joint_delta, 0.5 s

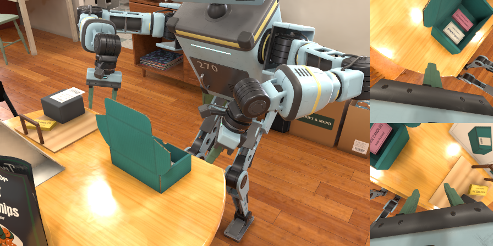R joints 135 44 -97 111 -96 85 17, 539 -201 130, 24 -4 -97, 73 -65 21, 62. L joints 138 58 -102 98 -71 67 -26, 569 267 138, 17 -38 -91, -89 -45 2, 0. Torso joints 304. Base. Camera 1184 651 690, -68 -52 -52, -61 80 0

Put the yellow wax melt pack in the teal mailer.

R516549481408531508151500 L508500498500503503500501 T496 B500500500
